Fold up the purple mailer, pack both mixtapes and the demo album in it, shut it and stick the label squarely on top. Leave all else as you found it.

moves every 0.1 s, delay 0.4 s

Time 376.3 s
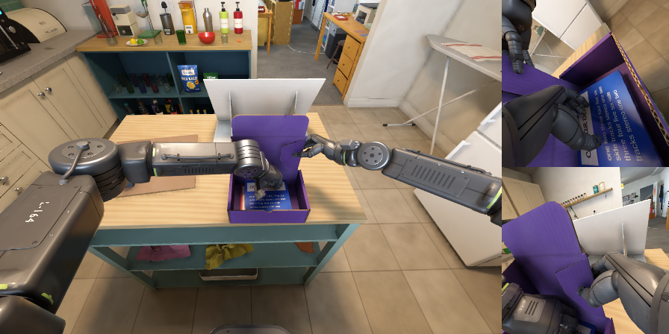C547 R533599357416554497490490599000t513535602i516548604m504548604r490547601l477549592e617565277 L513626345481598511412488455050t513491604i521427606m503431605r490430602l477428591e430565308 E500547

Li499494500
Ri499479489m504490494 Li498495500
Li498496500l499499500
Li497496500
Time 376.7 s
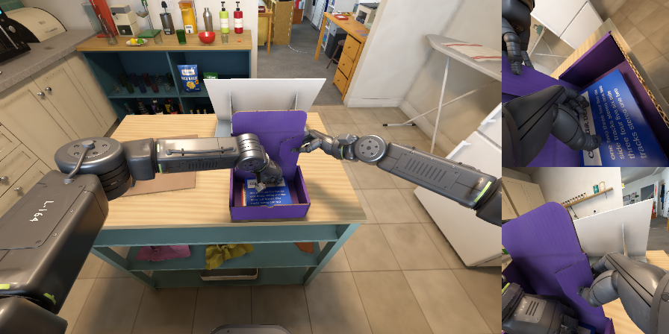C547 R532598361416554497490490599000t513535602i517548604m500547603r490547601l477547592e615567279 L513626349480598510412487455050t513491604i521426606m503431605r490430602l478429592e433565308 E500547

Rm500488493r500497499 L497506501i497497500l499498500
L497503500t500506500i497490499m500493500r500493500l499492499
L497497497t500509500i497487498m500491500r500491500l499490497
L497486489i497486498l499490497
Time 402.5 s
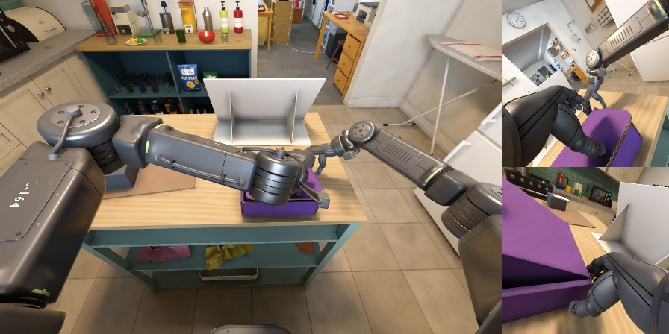C547 R548624363474594477421493561048t513509604i518570605m503570605r489570602l477572592e601575290 L533594327525595521458530414067t513501604i518421605m503422605r489421602l477420590e437550310 E500547

L497531494497499493500
L497526495502500495500
L498520496508500497500
L499514496514500498500e503519496
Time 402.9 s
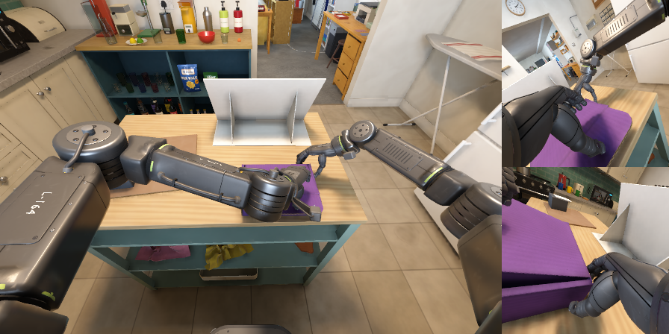C547 R548624363474594476420493560048t513509604i518570605m503570605r489570602l477572592e601575290 L533605324532594514462526411066t513500604i518421605m503422605r489421602l477420590e436559309 E500547

Ri500499500 L499511497516500499500e505515497
L499509497517500499500t499500499e506514497
L499509499518500500500
L499509501518500500500
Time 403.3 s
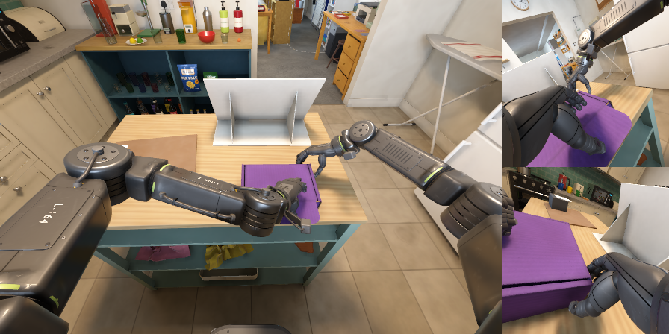C547 R548624363474594476420493560048t513509604i518570605m503570605r489570602l477572592e601575290 L533614323538591514464529411066t513500605i518421605m503422605r489421602l477420590e434569307 E500547

L500508502518500500500
L500507504518500500500t498499500
L500505505516499500500t497499500
L499504506513499500500e502513496
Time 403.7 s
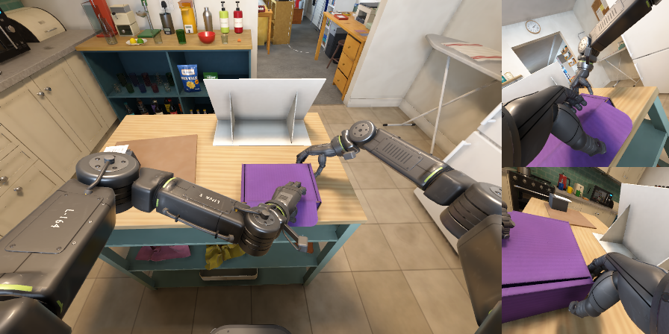C547 R548624363474594476420493560048t513509604i518570605m503570605r489570602l477572592e601575291 L533617323538587531464545418066t514501604i518421605m503422605r489421602l477420590e435573307 E500547

L499503505t497498500e499513495
L499502504505500500500e497511495
Lt497497501
Lt496497501
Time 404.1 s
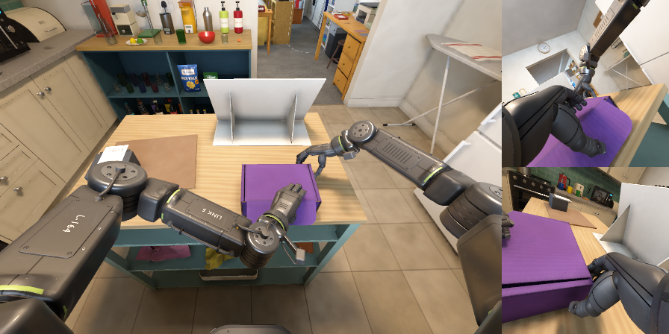C547 R548624363474594476420493560048t513509604i517570605m503570605r489570602l477572592e601575291 L533619324538581545464558427067t514501604i518421605m503422605r489421602l477420590e437578305 E500547

Ri501498500 Lt496496501
hold
hold
Ri502498500 L499500503502500500500t495495500e498504498
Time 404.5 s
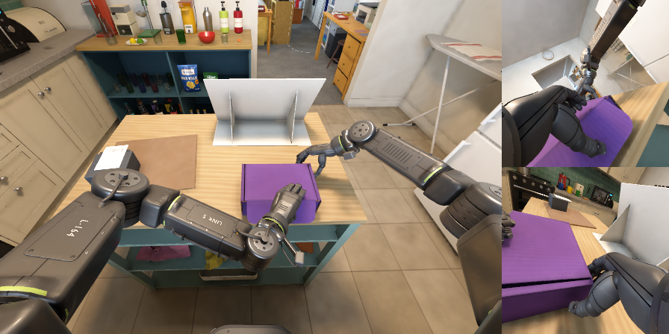C547 R548624363474594476420493560048t513509604i517570605m503570605r489570602l477572592e601575291 L533619325538577552464564432068t514502604i518421605m503422605r489421602l477420590e436581304 E500547

L499500505503500500500e497507497
Ri502497500 L499498508e495508496
L498495510t495494500e494505497
L498491511500500499500t495493500
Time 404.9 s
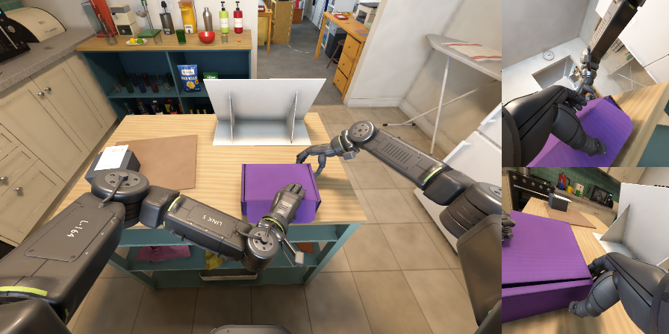C547 R548625363474594476420493560048t513509604i517570605m503570605r489570602l477572592e601575291 L533619325538577552464564432067t514501605i518421605m503422605r489421602l477420590e436582304 E500547

L498488511497500499500t495491500
L499486511494500500500t495489500
Ri501496500 L499485510492500500500
L499485510490500500500t495490500
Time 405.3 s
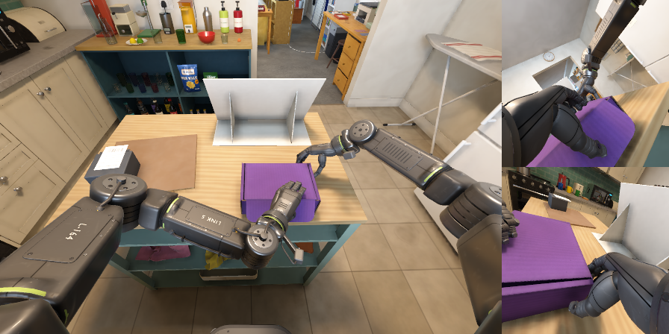C547 R548624363474594476421493560048t513509604i518571605m503570605r489570602l477572592e601575291 L533618327538576553464564433070t513504604i518421605m503422605r489421602l477420590e435583303 E500547

Ri501495500 L499485510489500499500
L499485511488500499500t496493501e496480506
L498486511487500500500
Ri502497500 L498487511486500500500t498497501
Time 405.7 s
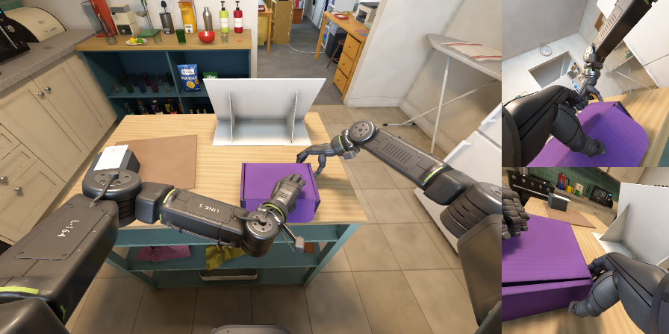C547 R548624363474594476421493560048t513509604i517571605m503570605r489570602l477572592e601575291 L533614330538580547464559428066t513500604i518421605m503422605r489421602l477420590e434581303 E500547

L499488509486501500500t500500501
L499491507489501500500t500502500
Ri500500501 L499494505t501502500
Ri500501500 L499497502497500500500t501502499
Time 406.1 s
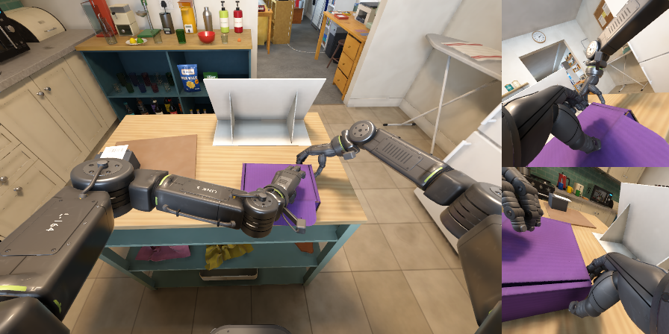C547 R548624363474594476420493560047t513509604i518567605m503570605r489570602l477572592e601575291 L533611332538585536464550421060t509494605i518421605m503422605r489421602l477420590e432575305 E500547

Ri500501500 L499498500t501502499
Ri500501500
Ri500502500 Lt501502500
hold
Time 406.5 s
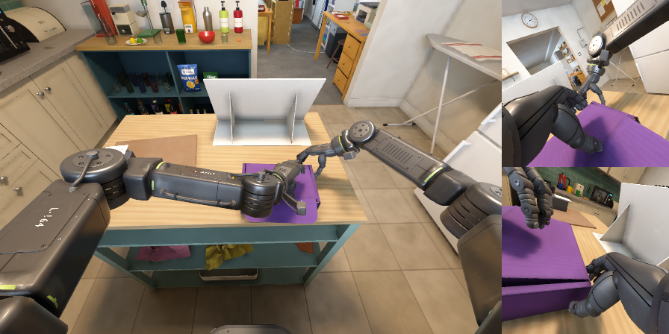C547 R548624363474594476420493560046t513509604i519567606m503570605r489570602l477572592e601575291 L533608335538589524464538415063t511497605i518421605m503422605r489421602l477420590e431570306 E500547

Lt502503500
Ri499501500 L499498499499500499500t502507500i500497501m500496500r500496500l500497499
L500497501497500498500t502514498i500494501m500490500r500490500l500493497
L501493504493501497500t501516496i500491499m500489500r500492500l500493496
L502488507489502496500t501513496r500494500
L502484506485502495500t500508497r500497500e497482503
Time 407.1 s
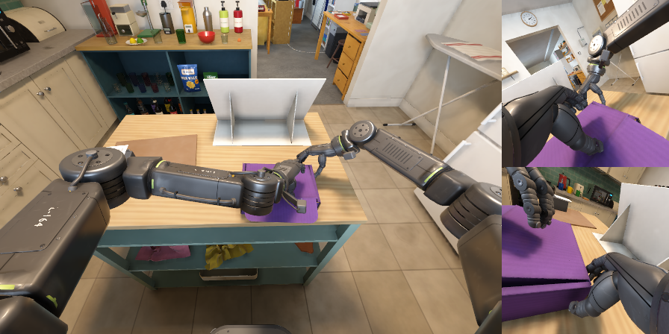C547 R548624362474594476420493560048t513509604i518569606m503570605r489570602l477572592e601575291 L533608335538590523464537415064t512498605i518421605m503422605r489421602l477420590e431570306 E500547

L502484502483503494500
L503485496483503494500t499499500l500500501
L503487490483503494500t501497501
L503489486484502494500t500495502l499500500
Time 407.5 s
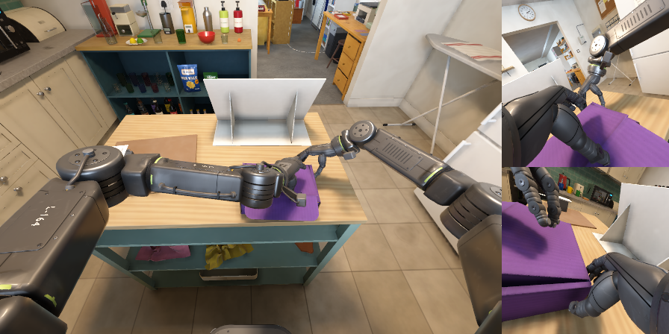C547 R548624363474594476420493560048t513509604i517570606m503570605r489570602l477572592e601575291 L533606336541590517464532413080t514514602i518414605m503411605r489412602l477413586e431568307 E500547

L503491484485502495500t500495502l500499500
L504494480487502495500t499496502
L504496476489502496500
L504498474491502497500e501501500
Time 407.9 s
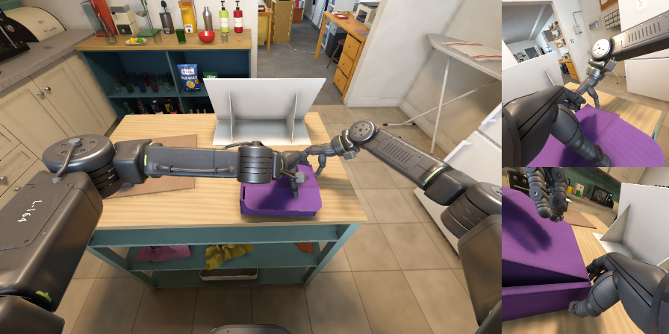C547 R548624362474594476420493560048t513509604i517570606m503570605r489570602l477572592e601575290 L535602336546589500463519409080t513517601i517414605m503410605r489410602l476412586e430563307 E500547

L504500474494502497500e501501500
L503502478499501498500e499506499
L501504484506501498500e500510498
L500505490511500499500
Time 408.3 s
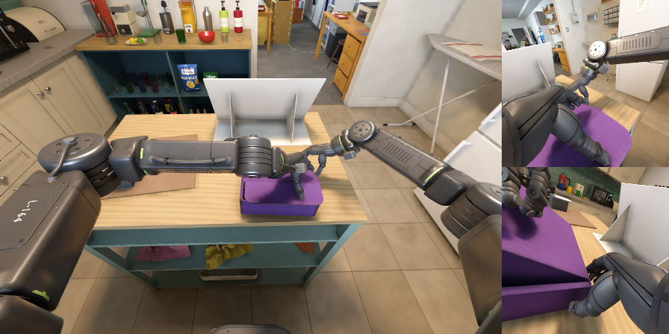C547 R548624362474594476420493560048t513509604i517570606m503570605r489570602l477572592e601575290 L536599329552584483462505408080t513511603i517414605m503410605r489410602l477412586e429563307 E500547

L500506493513500499500
L500504495511500499500
L499503497
L499501498503500500500
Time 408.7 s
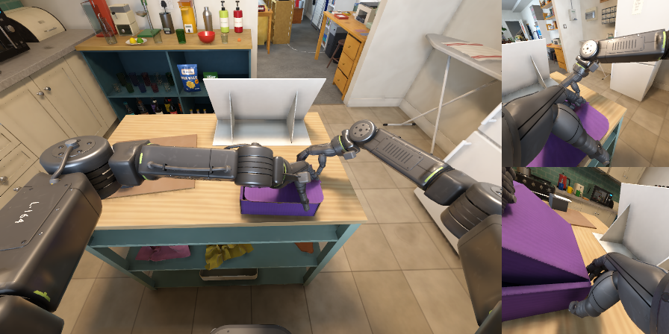C547 R548624362474594476420493560048t513509604i517570606m503570605r489570602l477572592e601575291 L538599322554582480460503408080t513511603i517414605m503410605r489409602l477412586e429564307 E500547

hold
hold
hold
L499499500499500500500
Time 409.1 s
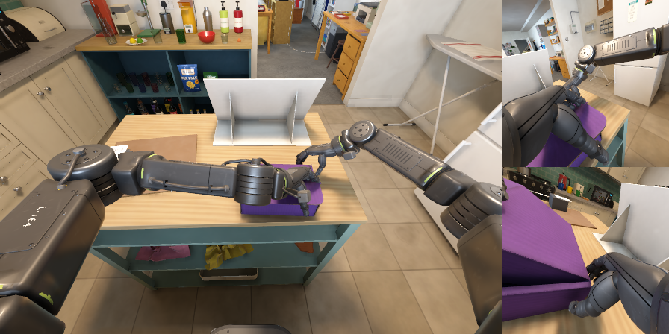C547 R548624362474594476420493560048t513509604i517570606m503570605r489570602l477572592e601575291 L538601321554583490460515409080t513511603i517414605m503410605r489409602l477412586e429568306 E500547

L499498502498500500500r500501500
L499497504497500500500
L498497506497500500500
L499498506500500500500
L499499505503500500500
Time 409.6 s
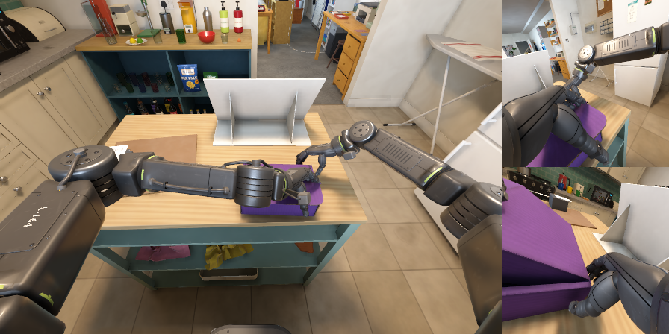C547 R548624363474594476420493560048t513509604i517570606m503570605r489570602l477572592e601575291 L538601321554584491460516410080t513511603i517414605m503410605r489409602l477412586e429568306 E500547

L499499502507500500500
L499500501509500500500
L499500500510500499500t499500500
L499501501510500499500
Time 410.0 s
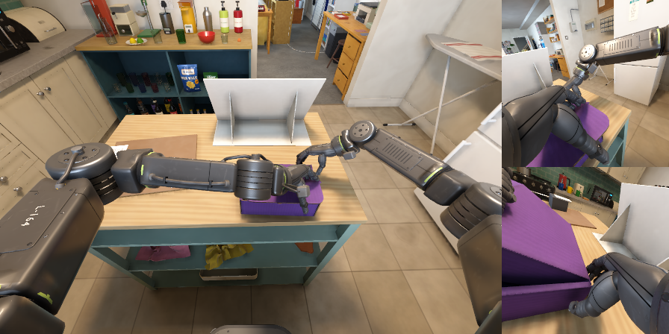C547 R548624363474594476420493560048t513509604i517570606m503570605r489570602l477572592e601575291 L538601322554583488460513409080t513510603i517414605m503410605r490410602l477412586e429567306 E500547

L499501501510500499500t498499500e500505499
L499501502511500499500
L499502503511500500500t498497501
L499502504511500500500t498497501
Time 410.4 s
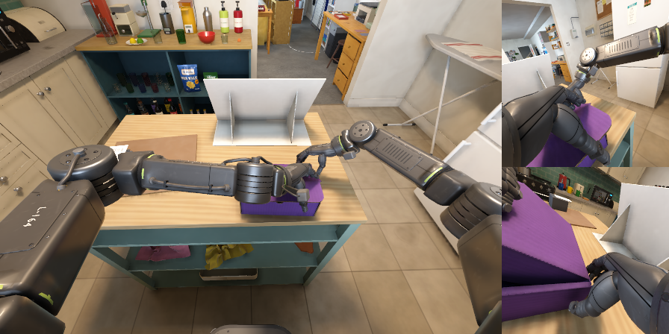C547 R548624363474594476420493560048t513509604i517570606m503570605r489570602l477572592e601575291 L538601324554584496460521411080t514512603i517414605m503410605r489410602l477412586e429568306 E500547

L499502505510500500500
Ri501498499 L499503505510500499500t497495501
L500503505508500499500
L499502504506500499500t496494502
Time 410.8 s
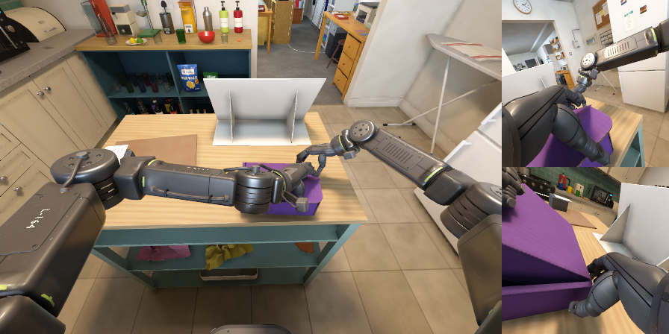C547 R548624363474594476420493560048t513509604i517570606m503570605r489570602l477572592e601575291 L538601325554584506461532414080t514512603i517414605m503410605r489410602l477412586e429570306 E500547

Ri502497500
Lt496494502
Ri502496501
Lt496493502
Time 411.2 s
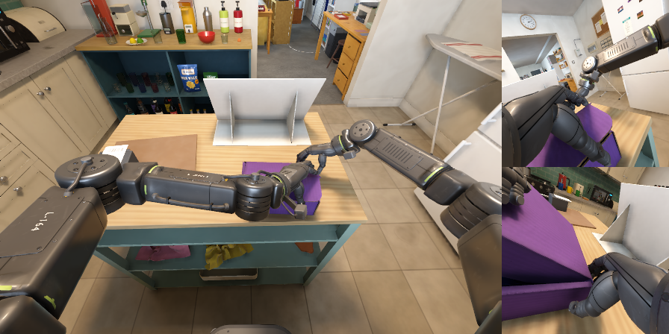C547 R548624363474594476420493560049t513509604i517571605m503570605r489570602l477572592e601575291 L538602327555582515461541418080t514513602i517414605m503410605r489410602l477412586e429573305 E500547

hold
Ri502495500
hold
Ri502495500
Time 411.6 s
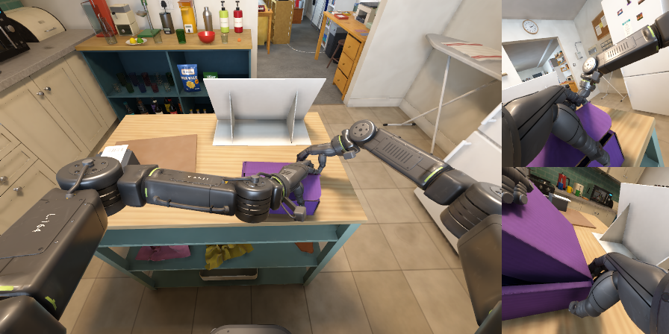C547 R548624363474594476420493560049t513509604i517571605m503570605r489570602l477572592e601575291 L538602327555582517461543419080t513512603i518413605m503410605r489410602l477412586e429574305 E500547

Ri502495500 L499501502501499499500t497494501
L499502504501498498500
Ri502494500 L498503506502496497500
L497503508502495497500
L496503509503494497500
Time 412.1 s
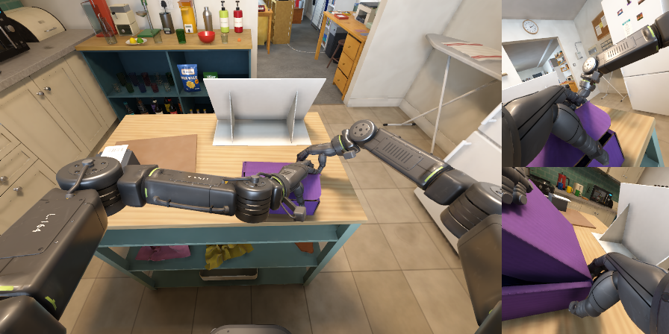C547 R548624363474594476421493560048t513509604i518571605m503570605r489570602l477572592e601575291 L538602327555582517461543419080t513511603i518413605m503410605r489410602l477412586e429574305 E500547

Ri501494500 L497503511503494498500
L498504511503495500500
L499504511503495502500t497495501i500498499e506499502
L499504510503496504500
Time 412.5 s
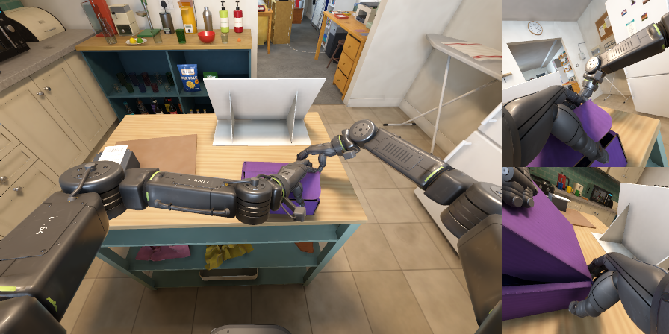C547 R548624363474594476421493560048t513509604i518570605m503570605r489570602l477572592e601575291 L537602329556580520465545418080t513510603i518413605m503410605r489410602l477412586e429576304 E500547

L499504509502495505500t497494501i500498499
L498505508500495506500
Ri501495499 L498504508499495506500t497495501
L498504507499495506500t497497500
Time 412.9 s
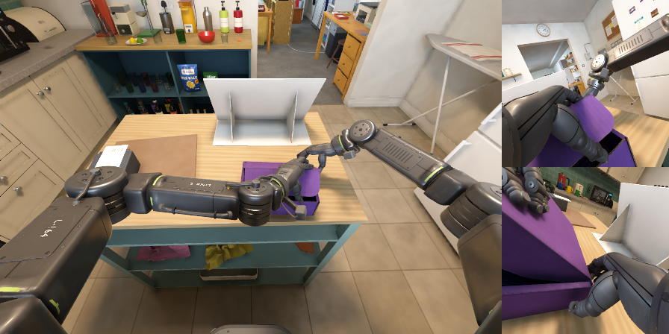C547 R548624363474594476421493560048t513509604i518570606m503570605r489570602l477572592e601575291 L537604333555579526470548417080t513510603i518412605m503410605r489410602l477412586e430578303 E500547

L498504507499494506500l500501501
L498504506499494507500t498497500
Ri500496500 L498504506500494507500i500498499
L498503506500494506500t499499500l500499500
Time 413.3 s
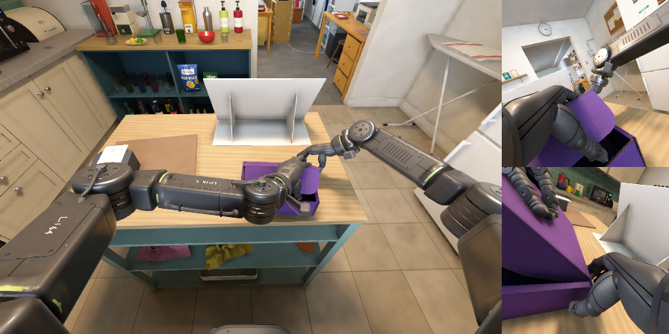C547 R548624363474594476421493560048t513509604i518569605m503570605r489570602l477572592e601575291 L537605336549582530472547416080t512508603i518411604m503410605r489410602l477412586e433577305 E500547

L499503505501494506500t499499500
L499503505501494506500
L499503504501495505500t499498500
L499502503501497504500i500496498
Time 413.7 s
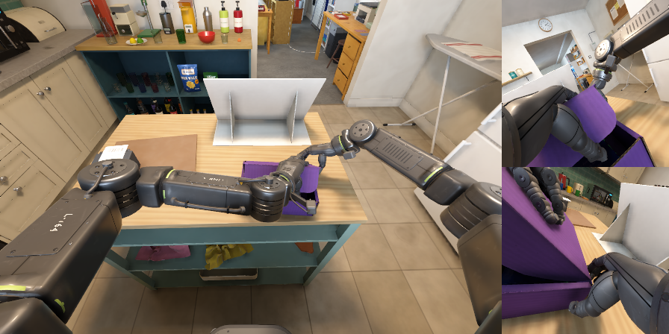C547 R548624363474594476421493560047t513509604i518569605m503570605r489570602l477572592e601575291 L536606338540585533475545414080t512507603i518412604m503410605r489410602l477413586e436576306 E500547

Ri501497500 Li500497499
L499501502i500498499
Lt499499500
hold
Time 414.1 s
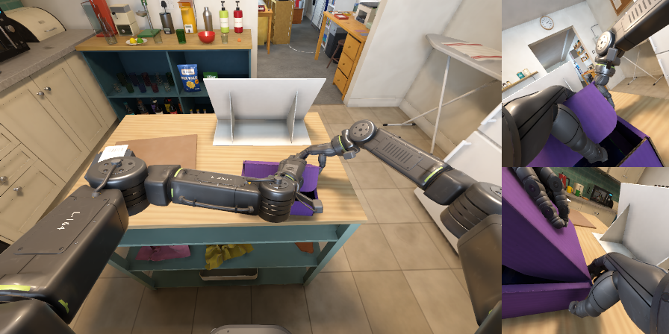C547 R548624363474594476420493560047t513509604i517569605m503570605r489570602l477572592e601575291 L535607339532587537477545413080t512508603i518412605m503410605r489410602l477413586e440575307 E500547

Ri502498501 Lt500499500
hold
hold
hold
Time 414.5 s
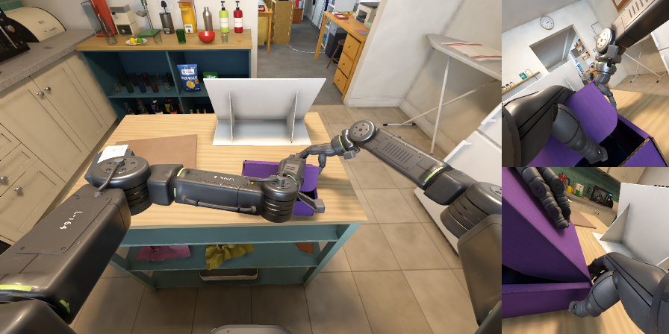C547 R548624363474594476420493560047t513509604i517569605m503570605r489570602l477572592e601575291 L535607340530588538478545413080t513507603i518411604m503410605r489410602l477413586e441575307 E500547

hold
Ri501498500
hold
hold
Ri501499499
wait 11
Ri502499501
hold
hold
hold
Ri501499500
hold
hold
hold
hold
hold
Ri501499499
hold
hold
hold
hold
hold
hold
Ri501499501
hold
hold
hold
hold
hold
hold
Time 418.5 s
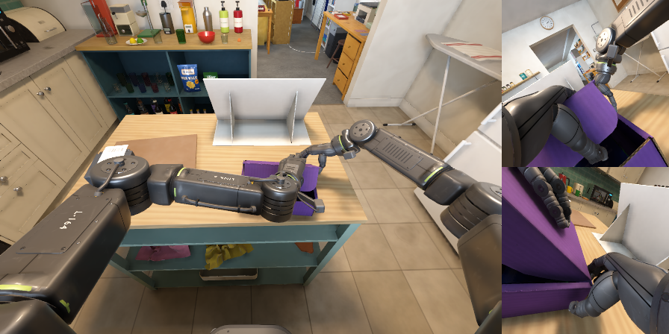C547 R548624363474594476420493560048t513509604i518570605m503570605r489570602l477572592e601575291 L535607340530588538478545413080t513507603i518410604m503410605r489410602l477413586e441575307 E500547

hold
hold
hold
hold
hold
hold
hold
Ri501500499
hold
hold
hold
hold
hold
Ri502499501
hold
hold
hold
Ri501499500
hold
hold
hold
hold
hold
hold
hold
hold
hold
hold
hold
Ri501499500
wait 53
Ri501499499
hold
hold
Ri501499500
hold
Ri501499501
hold
hold
hold
hold
hold
hold
hold
hold
hold
hold
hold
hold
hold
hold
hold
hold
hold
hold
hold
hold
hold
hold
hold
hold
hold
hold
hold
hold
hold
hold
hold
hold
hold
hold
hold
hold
Ri502498500
hold
hold
hold
Ri501499500
hold
hold
hold
hold
hold
hold
hold
hold
hold
hold
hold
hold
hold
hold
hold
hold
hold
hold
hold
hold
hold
Ri501499500
hold
hold
hold
hold
hold
hold
hold
hold
hold
hold
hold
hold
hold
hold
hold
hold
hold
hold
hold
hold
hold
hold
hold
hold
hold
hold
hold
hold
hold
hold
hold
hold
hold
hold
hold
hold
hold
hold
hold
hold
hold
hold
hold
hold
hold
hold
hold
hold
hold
L500501500499500500500
L500501500498501500500
L501501500496502500500
Ri501498500 L501501500494503500500
L501502501492503500500e498495501
Ri501498501 L501502501491503500500
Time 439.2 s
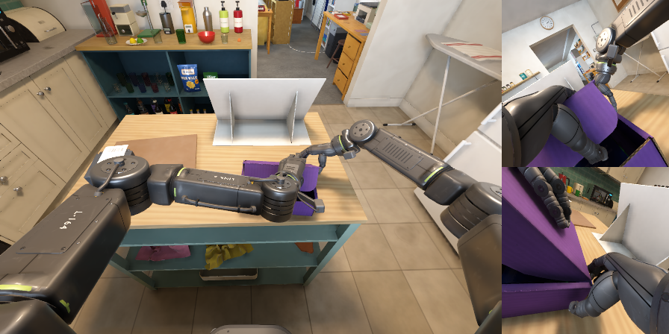C547 R548624363474594476420493560048t513509604i518570605m503570605r489570602l477572592e601575291 L535607340530588538478545413080t513507603i518410604m503410605r489410602l477413586e441575307 E500547

L500502502491503500500
L500501502491503499500
Ri501498500 L499501503491503499500
L499500503491503499500i500501501
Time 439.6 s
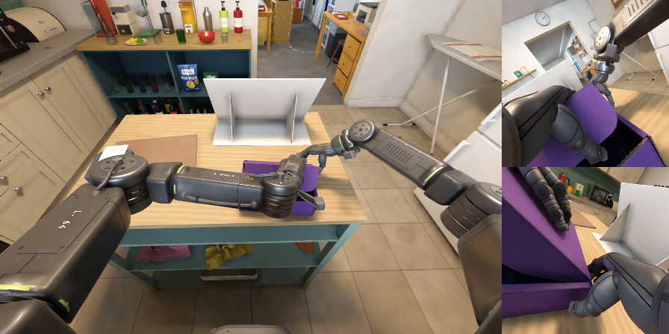C547 R548624363474594476420493560048t513509604i518569605m503570605r489570602l477572592e601575291 L536608340530590532476540412080t513507603i518410604m503410605r489410602l477413586e440574307 E500547

L499500503490503499500m500501500
L499500503490503499500m500502500
Ri502498499 L498500503490504498500i500503501m500503501e495493501
L498501503490504498500i500504501
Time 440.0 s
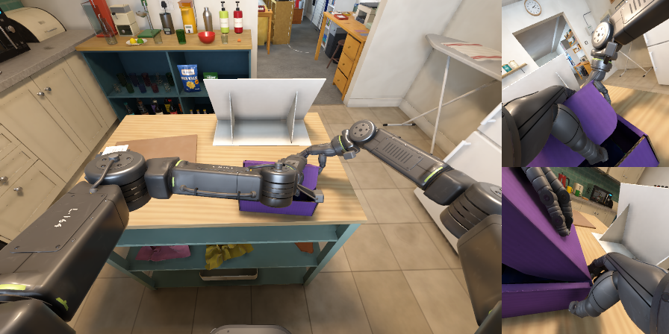C547 R548624363474594476421493560048t513509604i517570606m503570605r489570602l477572592e601575291 L536608340530592525473533409080t513508602i518410603m503409605r489410602l477413586e440572308 E500547

Ri502497499 L498502503490505498500i500505502m500504502
L499503502490505498500t498498501m500505502r500501501
L500504502491506498500i500506502m500506501
L500504501491506497500
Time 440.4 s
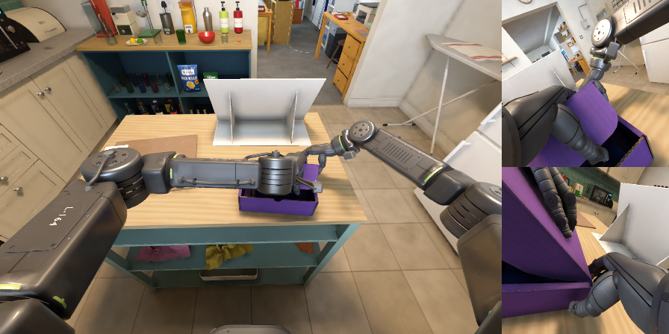C547 R548624363474594476421493560048t513509604i517570606m503570605r489570602l477572592e601575291 L536607341531594514470524407080t514508602i518408603m503408604r489410602l477413586e439570308 E500547

Ri502497500 L499502501491506497500t497495501i500506502m501507501
Ri502498501 L499500499491505497500t497494501
L499499499493504498500i500504501
hold
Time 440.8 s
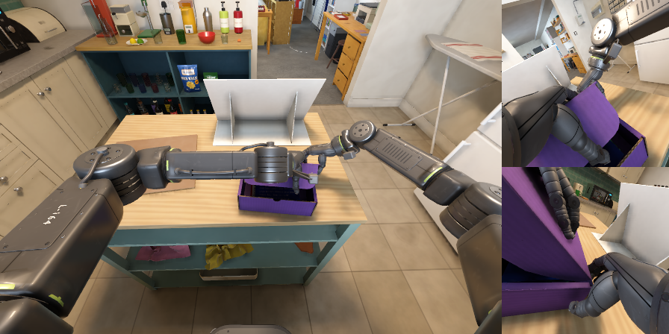C547 R548624363474594476421493560048t513509604i517570605m503570605r489570602l477572592e601575291 L536607342533594505467517407080t514512602i518409603m503408605r489409602l477413586e438569308 E500547

L499499498497502499500i500501500m500502501
Lm500501501
Li500502501
Ri501500500
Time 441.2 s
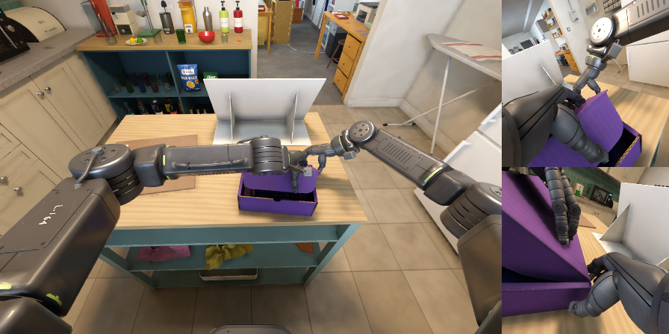C547 R548624363474594476420493560047t513509604i518569605m503570605r489570602l477572592e601575290 L536607341536593496462510408080t513509603i517414605m504412605r489410603l477413586e436569308 E500547

Ri500500499 Lt498497501i501504501m500501500
Ri500501500
hold
Lt498496500m501500500
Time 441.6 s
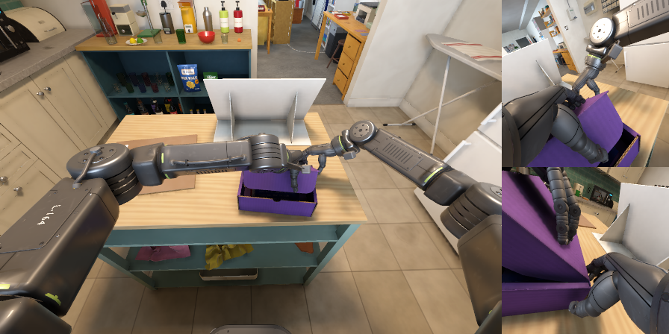C547 R548624363474594476420493560047t513509604i519568606m503570605r489570602l477572592e601575290 L536607341536593493461509408080t513509603i517414605m503412606r489410603l477413586e436568308 E500547

Lm500499500
Ri499500500 Lt499496500i500504501
hold
Li500505501
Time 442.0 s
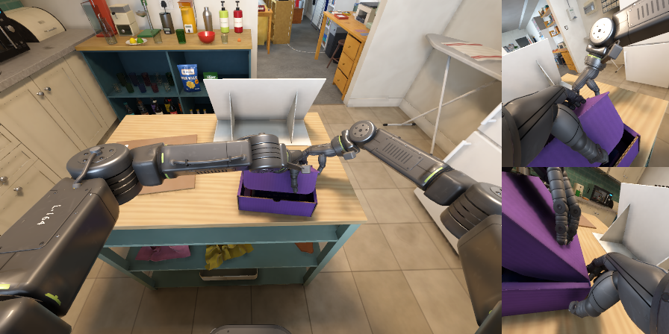C547 R548624363474594476420493560047t513509604i518569605m503570605r489570602l477572592e601575290 L536607341536593493461508408080t512510603i518415605m503412606r489410603l477413586e436568308 E500547

Li500506501
Ri501501500
Li500507502m500499500
Li499508502
hold
Lt499498501i499508502
hold
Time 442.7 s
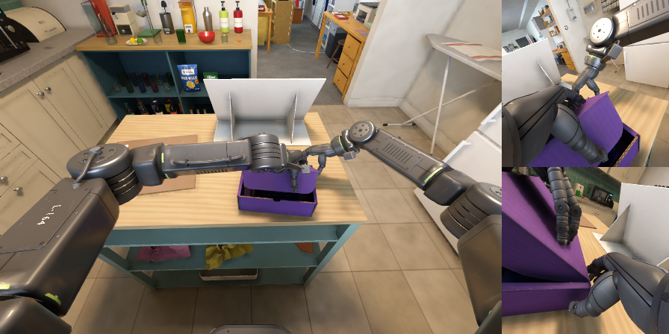C547 R548624363474594476420493560048t513509604i517569605m503570605r489570602l477572592e601575291 L536607341537593493461508408080t513508603i518415605m503411605r489410603l477413586e436568308 E500547

Lt500498501
Li500507501
Li500506501
Li501505501
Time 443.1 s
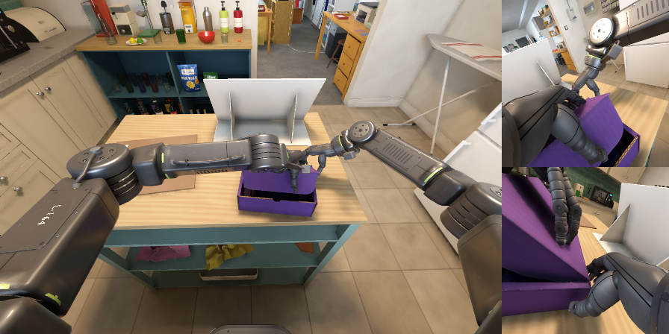C547 R548624362474594476420493560048t513509604i518570605m503570605r489570602l477572592e601575291 L536607341537593493461508408080t512509602i517417606m503410605r489410603l477413586e436568308 E500547

Ri500500499 Li501504501
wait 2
Ri500499500 Lt499496500i500504500
Li500503500
hold
Ri500500501 Lt498496501
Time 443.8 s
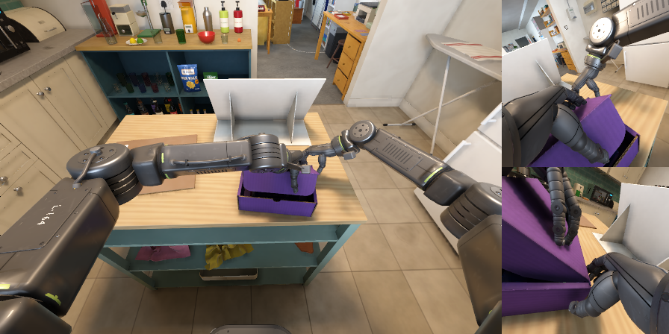C547 R548624363474594476420493560048t513509604i518570605m503570605r489570602l477572592e601575291 L536607341536593493461508408080t513510603i518417606m503410605r489410603l477413586e436568308 E500547

Li499505501
hold
Li499506502
Lt499496501
Li500506501
hold
Li500504501
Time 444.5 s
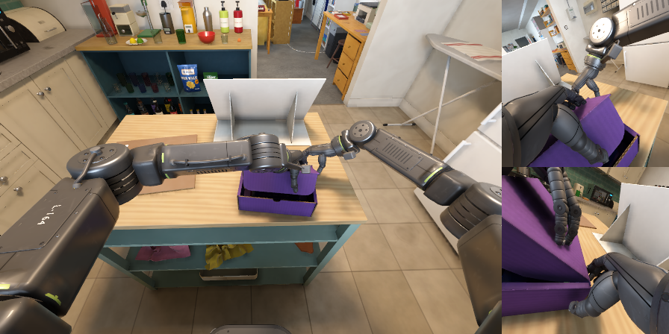C547 R548624363474594476420493560048t513509604i518570606m503570605r489570602l477572592e601575291 L536607341536593493461508408080t513509603i517417605m503410605r489410603l477413586e436568308 E500547

Ri499499500 Lt499497501i500504501
hold
Lt499497500i500504500
Li500503500
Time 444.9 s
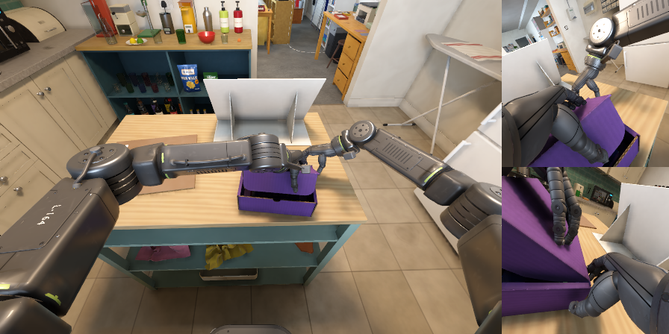C547 R548624363474594476420493560048t513509604i518570606m503570605r489570602l477572592e601575291 L536607341537593493461508408080t513509603i517418606m503410605r489410603l477413586e436568308 E500547

Ri501500500
hold
hold
Li500504501
